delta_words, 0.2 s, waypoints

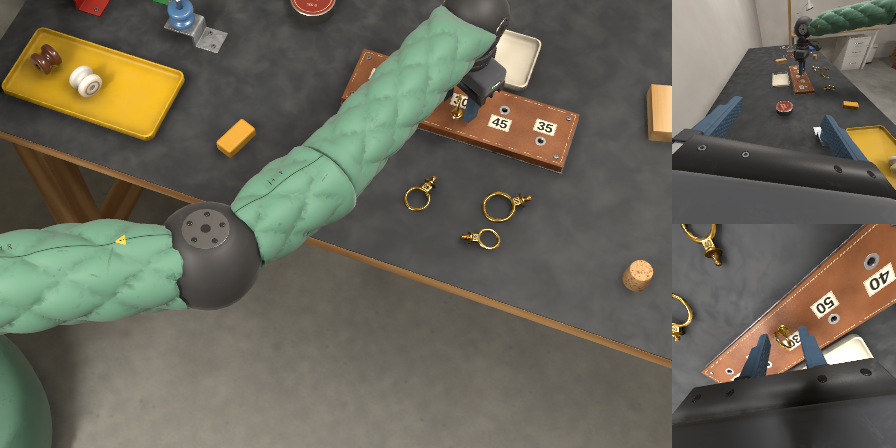R 174 1253 841, 0 100 0, -66 0 75, 40. L -295 1068 1158, 89 24 -39, -45 29 -85, 110. Camera 1301, -1 89 45, 100 1 0

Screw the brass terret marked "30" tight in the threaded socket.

R right 0 tipaway 0 close 37 L right 0 tipaway 0
